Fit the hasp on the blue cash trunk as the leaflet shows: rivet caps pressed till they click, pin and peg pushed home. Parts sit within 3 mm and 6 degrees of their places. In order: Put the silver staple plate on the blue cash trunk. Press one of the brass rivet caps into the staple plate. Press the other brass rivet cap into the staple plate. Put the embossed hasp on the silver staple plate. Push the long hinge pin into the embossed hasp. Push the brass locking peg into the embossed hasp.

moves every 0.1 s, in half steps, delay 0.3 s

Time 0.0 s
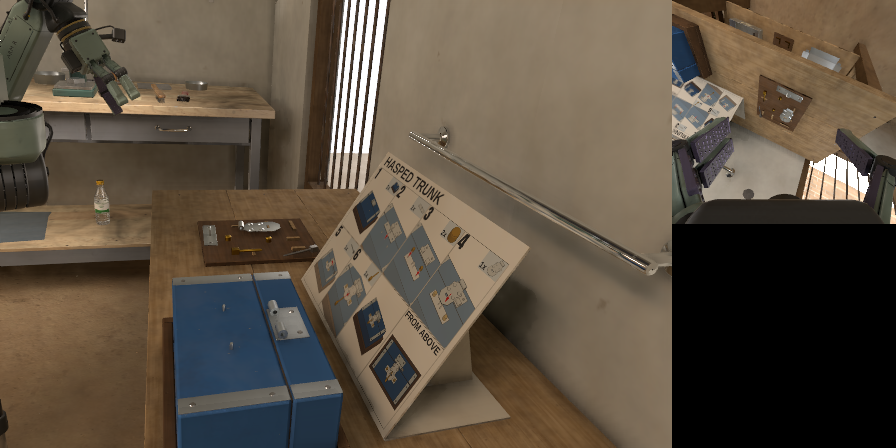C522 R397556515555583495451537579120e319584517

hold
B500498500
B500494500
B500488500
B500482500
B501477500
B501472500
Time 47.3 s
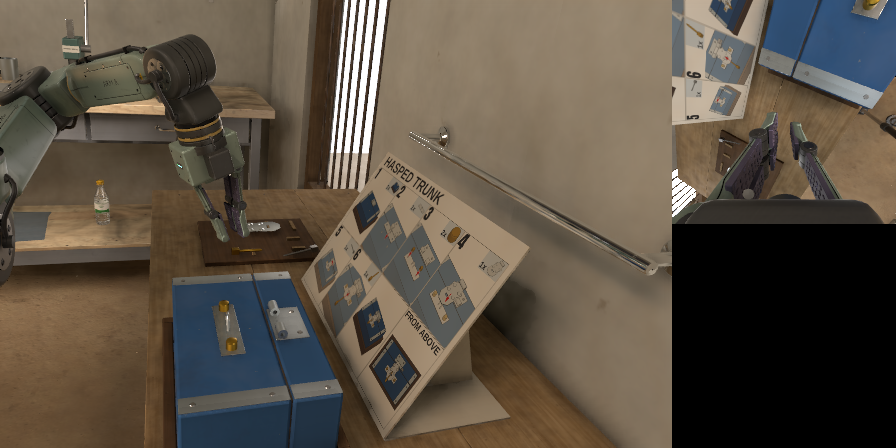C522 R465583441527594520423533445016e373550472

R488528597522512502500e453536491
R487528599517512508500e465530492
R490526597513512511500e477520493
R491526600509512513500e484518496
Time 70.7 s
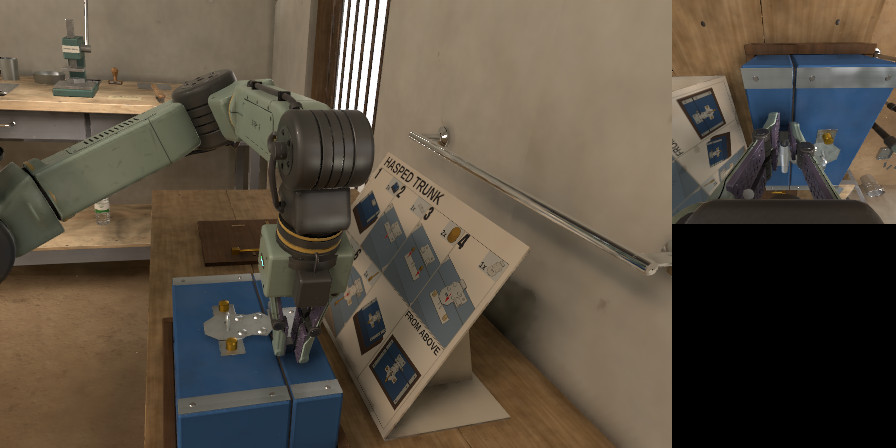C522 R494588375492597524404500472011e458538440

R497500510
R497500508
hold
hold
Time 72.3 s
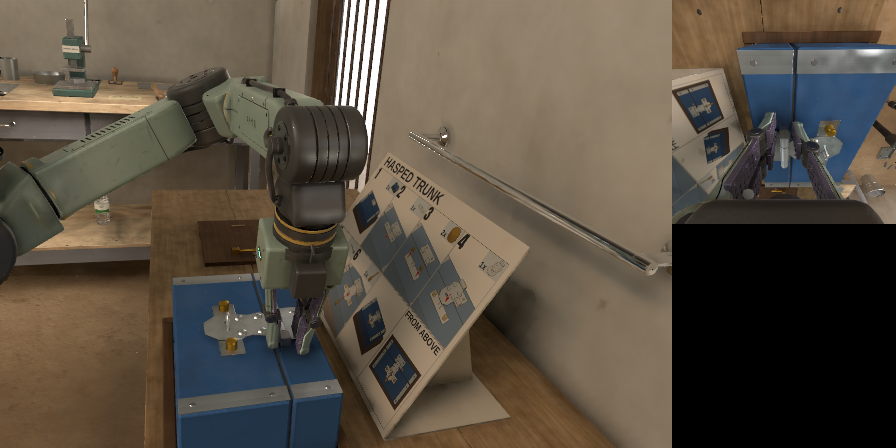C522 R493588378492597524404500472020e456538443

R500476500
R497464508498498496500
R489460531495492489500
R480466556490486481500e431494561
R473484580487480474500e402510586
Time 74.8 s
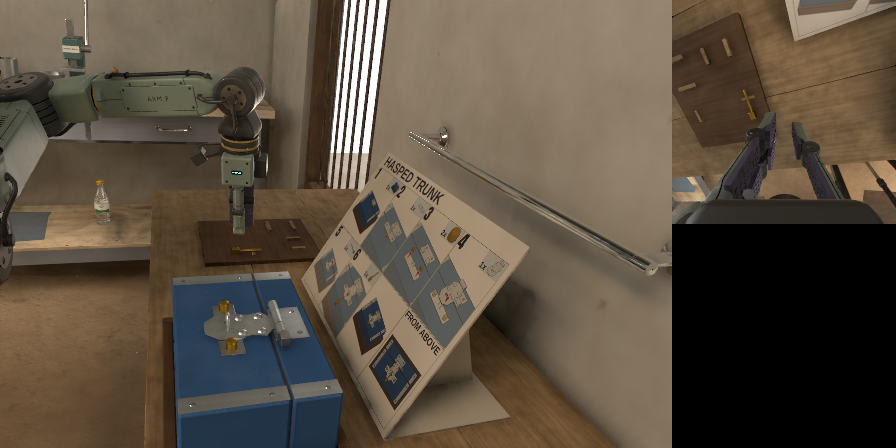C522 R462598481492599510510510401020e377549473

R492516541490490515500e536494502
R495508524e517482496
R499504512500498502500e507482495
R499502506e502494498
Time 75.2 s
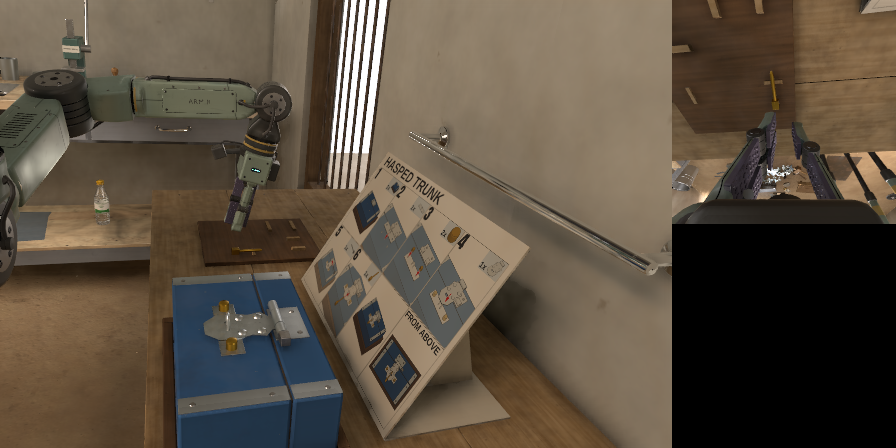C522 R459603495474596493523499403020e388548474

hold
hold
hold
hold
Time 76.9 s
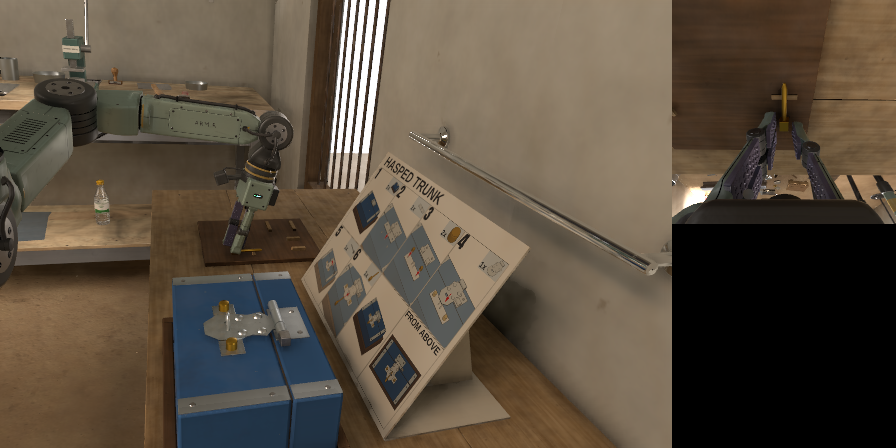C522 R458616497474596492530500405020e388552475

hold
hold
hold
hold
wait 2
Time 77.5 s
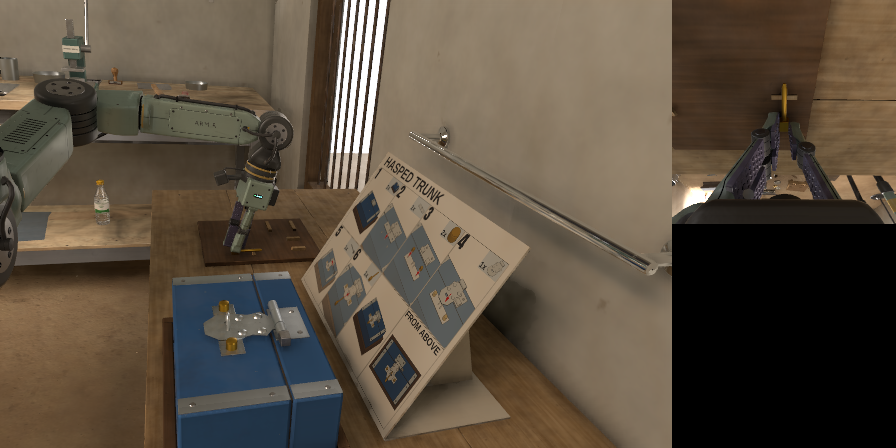C522 R458617497474596492530500405011e388552475

hold
hold
hold
R500482500
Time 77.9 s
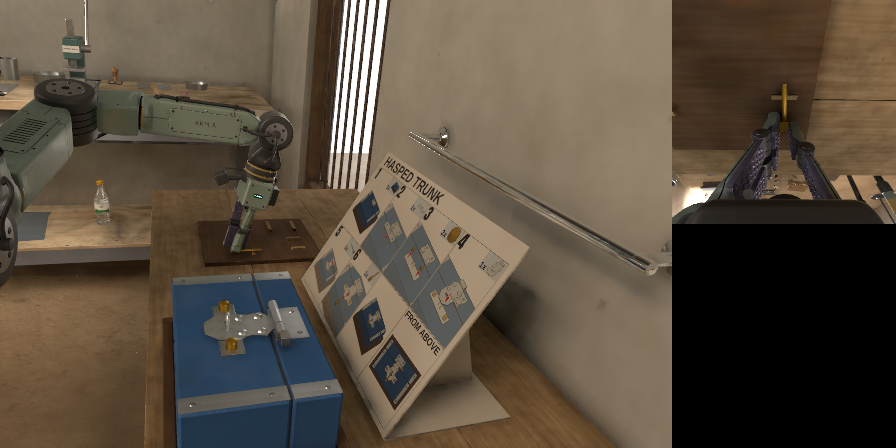C522 R458617497474596492530500405011e388552475

R501466494502500498500
R499456474507500493500
R495458449511502487500
R496458427518502482500e438460479
R497460417521502476500e432460475
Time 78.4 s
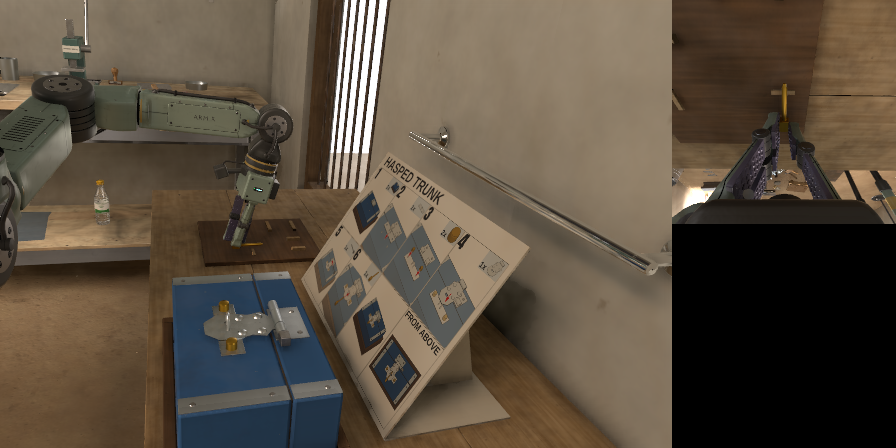C522 R458611494476597494530502405011e386549474

R496460407519502472500e428474474
R496462407517502472500e437508485
R496460409515502475500e449516490
R498458407511500477500e463498486
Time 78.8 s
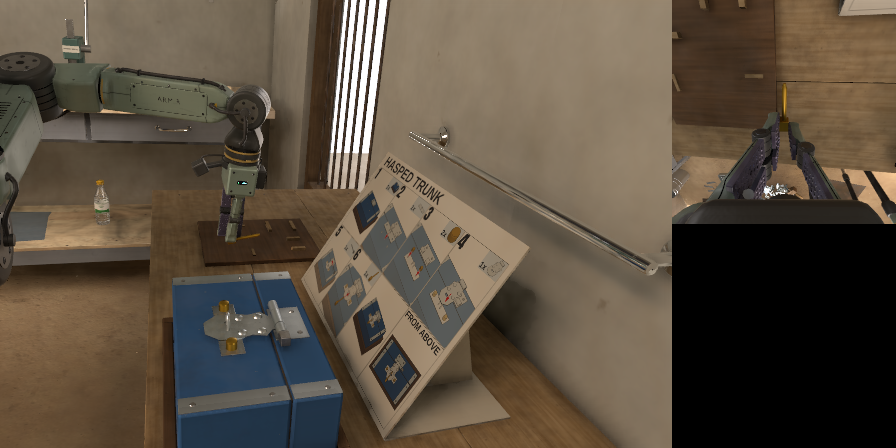C522 R458602477493599510530512405011e371542469

R498458405504500480500e473486485
R498458403500502484500e485482486
R500458405495502489500e503480492
R500456403492502495500e525492507
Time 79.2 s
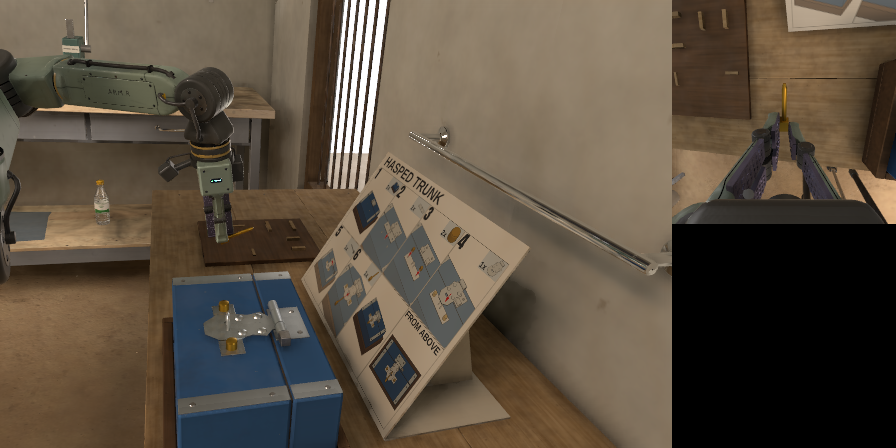C522 R457592454512597520531515406011e363541466

R500458403490502499500e544500517
R502462404488500503500
R503472398485500506500e571484514
R503484398483500512500e589490516
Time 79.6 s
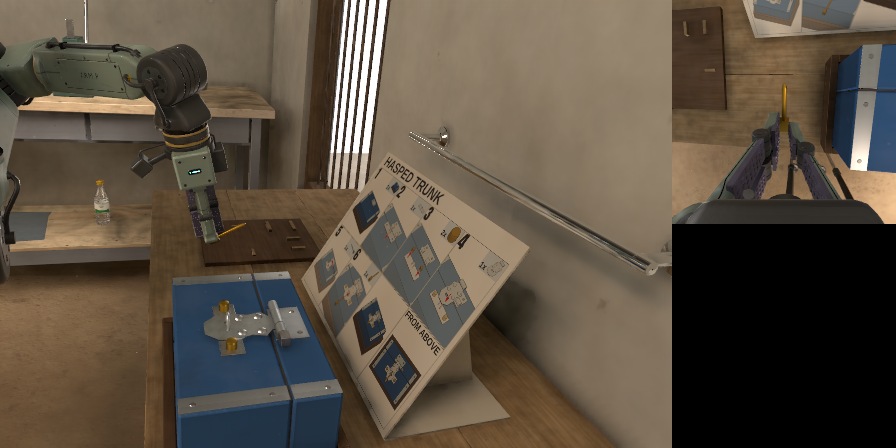C522 R457583433516598515531509405011e367539466

R505492396482502520500e609494516
R507496396481502526500e620490507
R507498394481500528500e631496498
R505498394482500532500e640502491
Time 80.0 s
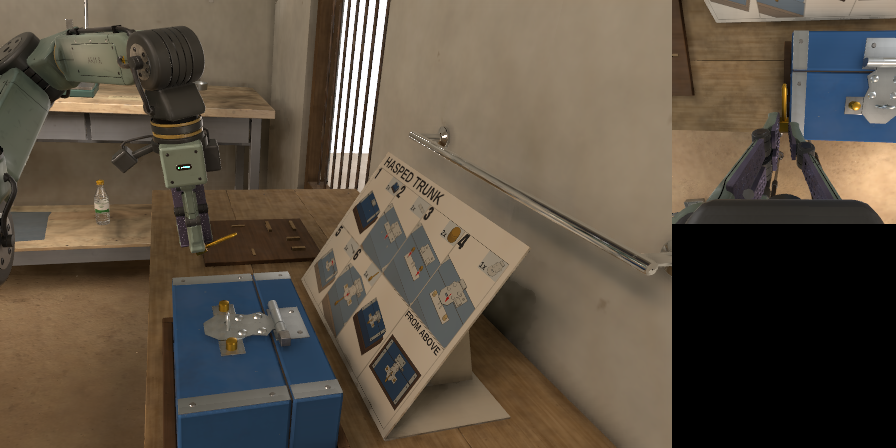C522 R457579414507600506530503405011e385535468

R507504400487500531500e643516483
R507512412491500527500e623514475
R505524436494500521500e593524480
R502530464497500512500e561538493
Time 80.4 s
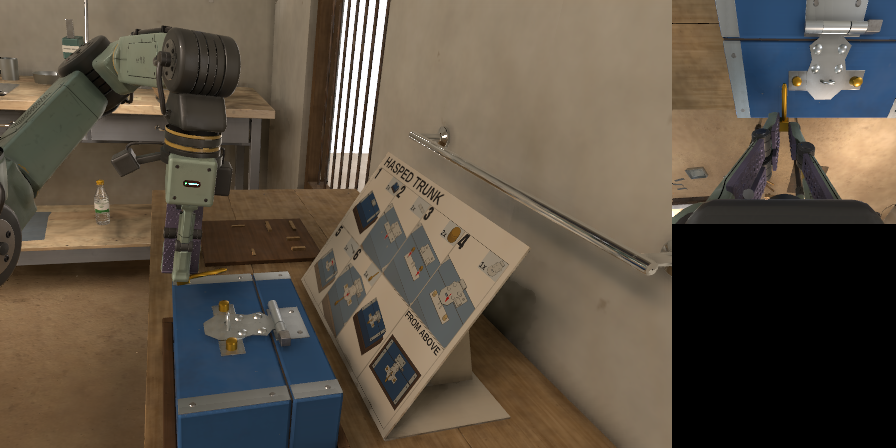C522 R458579392485599495530499405011e414535467

R500526484497500506500e534534500
R501516492e516516500
R500508496
R500502500
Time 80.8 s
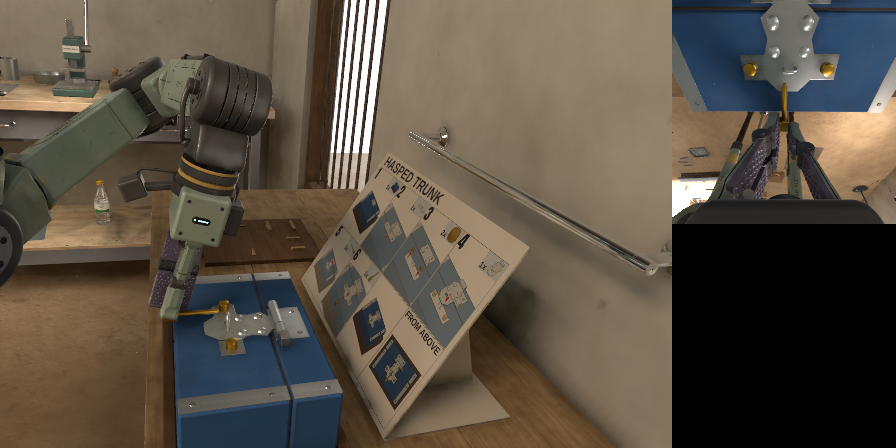C522 R459585382474596492530500404011e429541464

hold
hold
hold
R508504501
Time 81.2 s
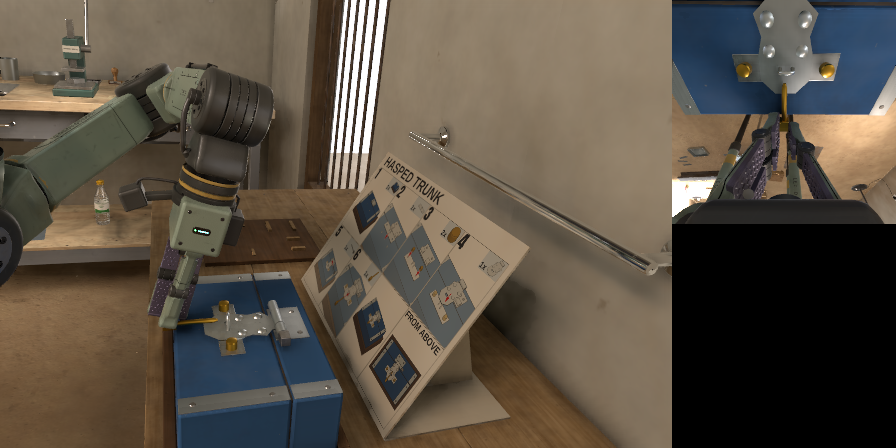C522 R459586382474596492530500405011e429541464

R516508504
R520508504
R520504504
R516502504
R513502505
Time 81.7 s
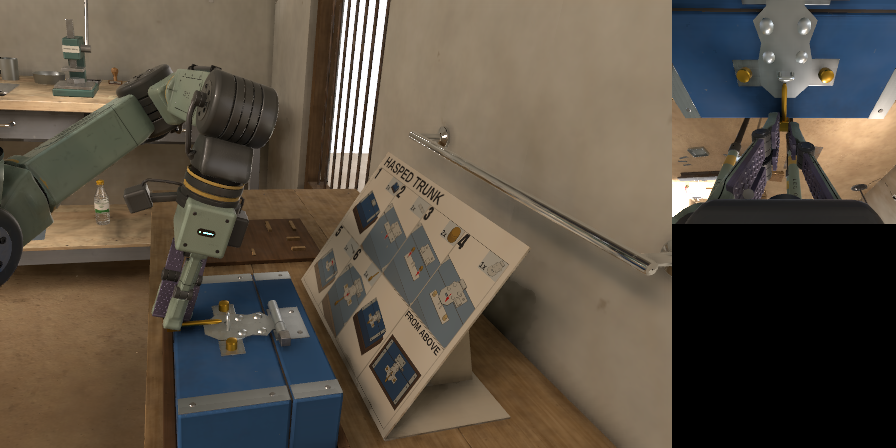C522 R461587382474596492530500405011e431542464

R512500505
R510500503
R510500501
R510500503
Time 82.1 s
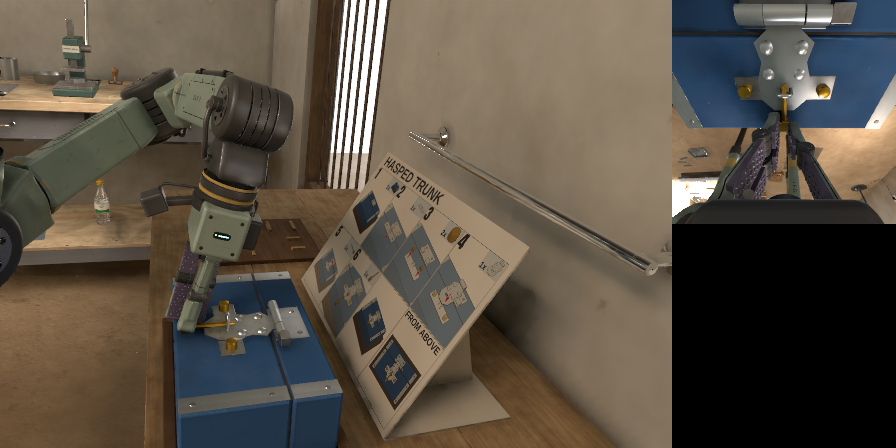C522 R464588383474596492530500405011e432543463

hold
hold
hold
R500500500500500500523
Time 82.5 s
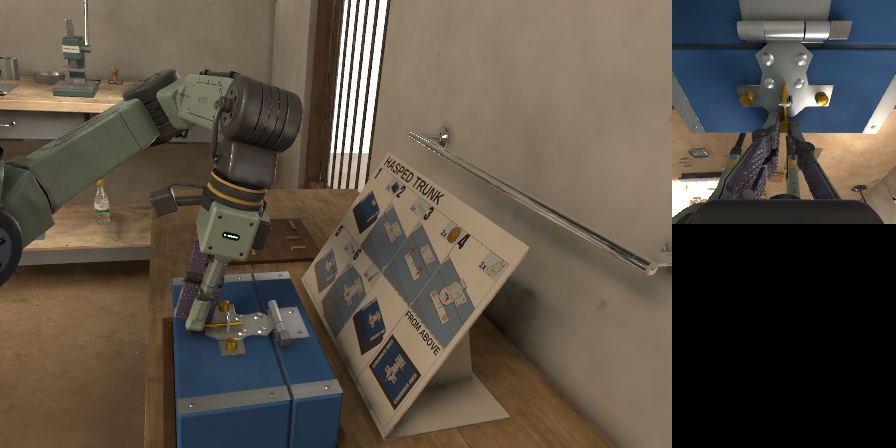C522 R466588384474596492530500404011e433543463

hold
hold
hold
hold
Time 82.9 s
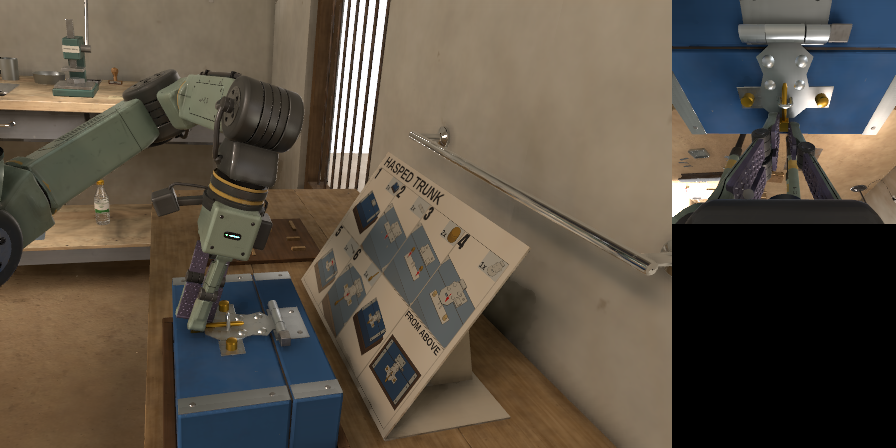C522 R466588384474596492530500404016e433543463

hold
hold
hold
R498490498
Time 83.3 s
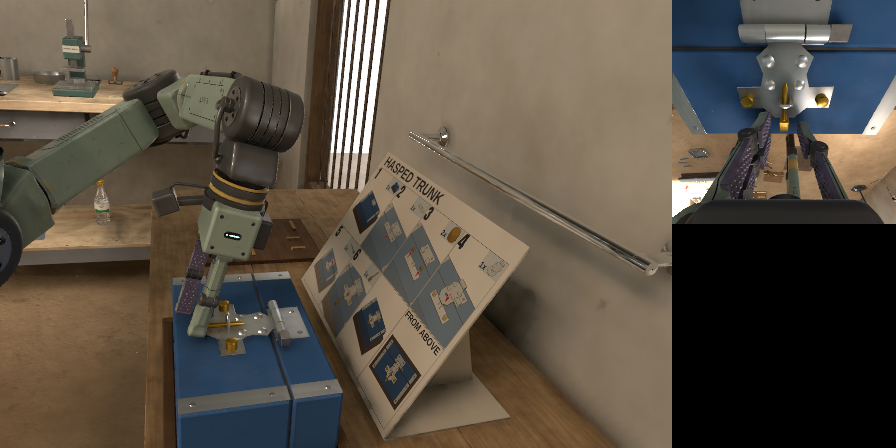C522 R466588384474596492530500404034e433543463

R496474498
R494464497503500494500
R496468500505500487500
R498472500506500479500
R498474500509500473500
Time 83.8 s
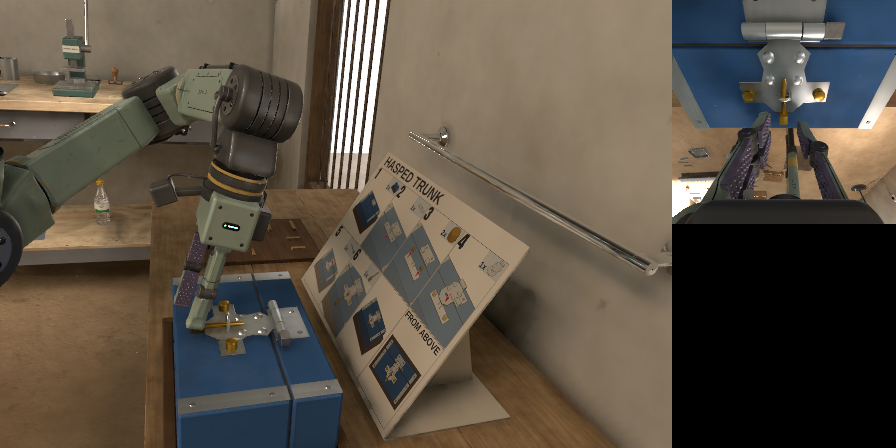C522 R466583384476597492530500405034e432541463

R500476500509500469500e466466498
R500478500510500467500
R498478500510500465500
R498478500512500465500
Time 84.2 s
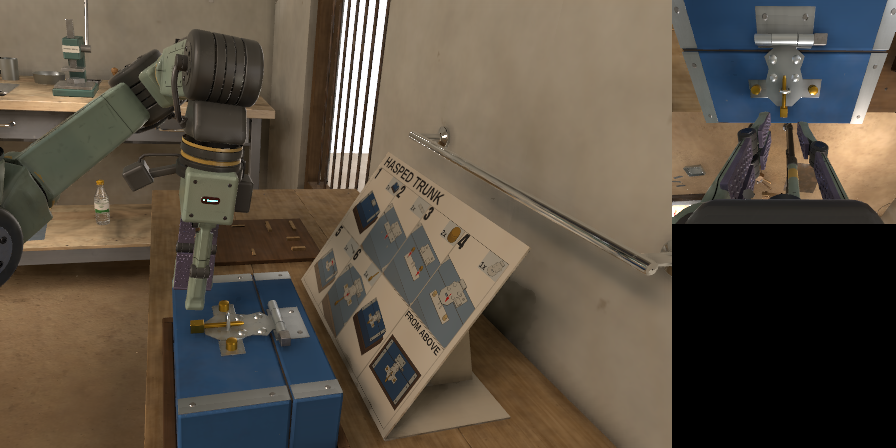C522 R465576384499600500530500404034e426534462

R500478500512500467500
R500480500509500469500
R500484500507500473500
R500488500506500479500e494498501
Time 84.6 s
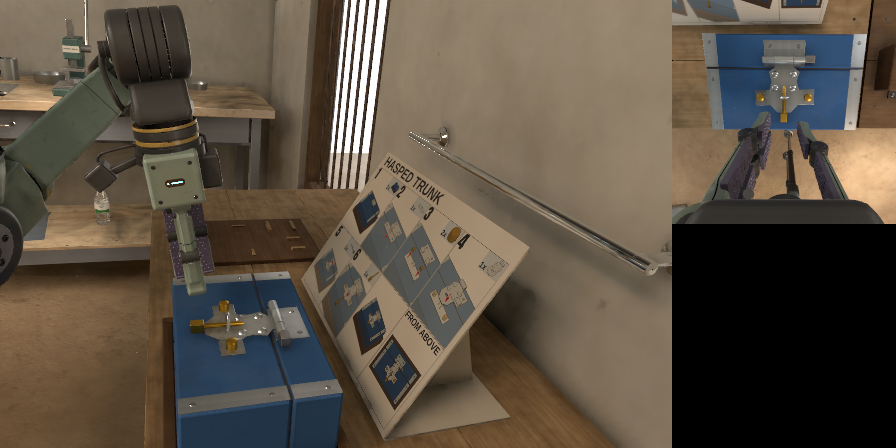C522 R465572383524597508530500405034e419529462

R500492500505500487500e510508501
R500496500503500492500e516512502
R500498500500500496500e514510501
R500498500500500498500e508506501
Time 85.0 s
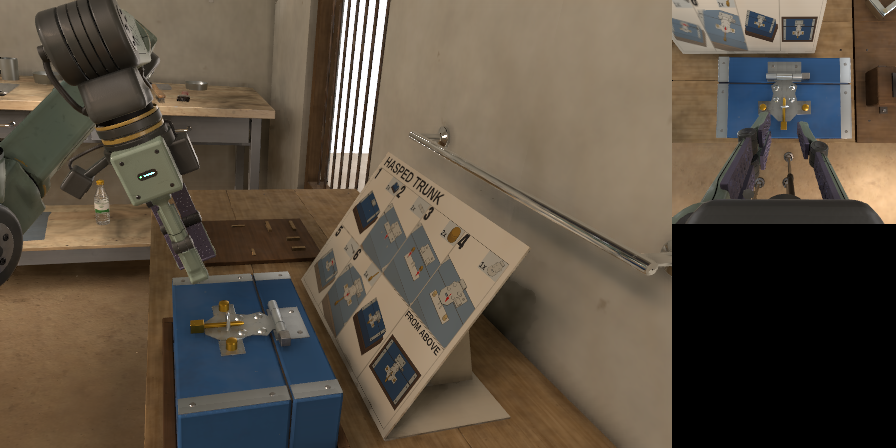C522 R465569383537592512530500404034e418529462

R500500500
hold
hold
hold
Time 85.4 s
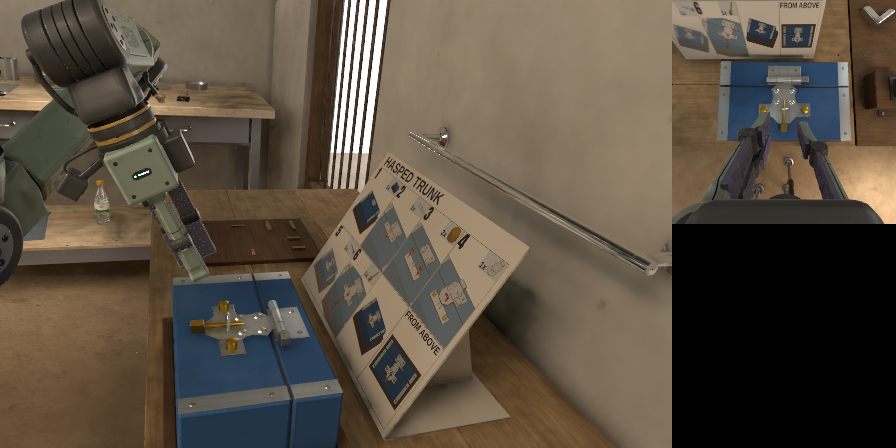C522 R465569383539591512530500405034e420530462

hold
hold
hold
hold
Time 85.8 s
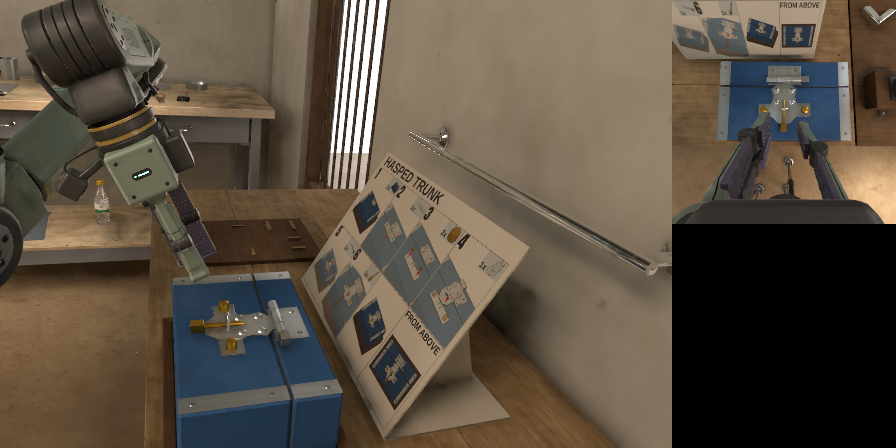C522 R465569383539591512530500405034e420530462

hold
hold
hold
hold
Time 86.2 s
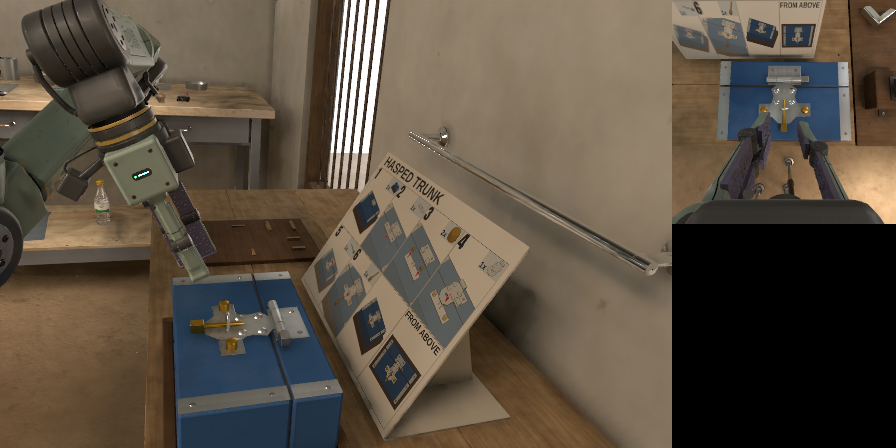C522 R465569383539591512530500405034e420530462

done
